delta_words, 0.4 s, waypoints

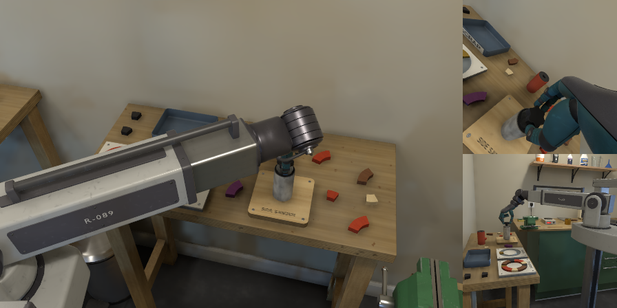R 111 734 697, 1 100 0, 9 0 100, 34, tips 18 23 122, 23 72 123, 6 71 122, -8 30 72, -17 31 63. Base. Camera 883, -2 71 70, 100 2 0

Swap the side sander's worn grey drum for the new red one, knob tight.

R left 1 down 1 near 1 cw 48 tipleft 1 open 10t498495499i500505500m500506500r500501503l499501505 B500500500
